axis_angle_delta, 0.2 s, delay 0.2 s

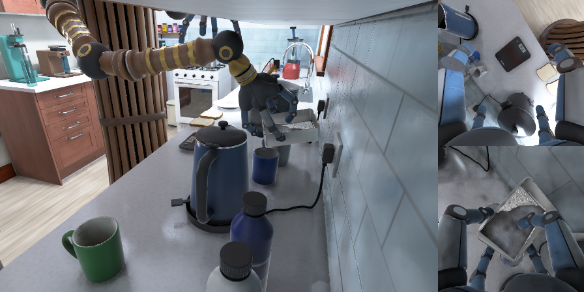R 794 321 169, 12 59 -79, 83 -50 -24, 105, tips 0 -62 179, 33 0 171, 1 62 179, -62 -1 178. L 442 247 402, 23 -13 -96, -60 -80 -3, 195, tips 0 110 179, 110 0 179, 0 -110 179, -110 0 179. Camera 1360 -172 434, -81 41 -43, 45 90 1

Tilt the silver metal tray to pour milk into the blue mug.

right position: 0.1 0.0 -0.1; rotation: 0.66 -0.45 -0.60 0.8; gripper: 9.1; thumb: 0.1 2.5 -0.7; index: 0.0 0.0 0.0; middle: -0.9 -3.4 -1.0; ring: 3.0 -0.1 -0.7
left position: 0.0 0.0 0.0
